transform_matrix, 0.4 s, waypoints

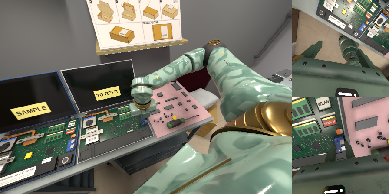R 372 -194 38, -1 -1 -100, -28 -96 1, 27. L 401 284 272, 0 0 -100, 0 -100 0, 110. Base. Head -36 46. Camera 150 -47 479, 56 -41 -72, -59 -81 0
right matrix: 0.960 -0.281 -0.005 0.372 -0.281 -0.960 -0.006 -0.194 -0.003 0.007 -1.000 0.038; gripper: 0.027
left matrix: 1.000 0.001 -0.001 0.401 0.001 -1.000 0.000 0.284 -0.001 0.000 -1.000 0.272; gripper: 0.110
base: 0.000 0.000 0.000
head: -0.627 0.803

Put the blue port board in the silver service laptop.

right matrix: 0.961 -0.278 -0.003 0.373 -0.278 -0.961 0.003 -0.194 -0.003 -0.003 -1.000 0.035; gripper: 0.016
left matrix: 1.000 0.001 0.000 0.401 0.001 -1.000 0.000 0.284 0.000 0.000 -1.000 0.272
head: -0.624 0.803
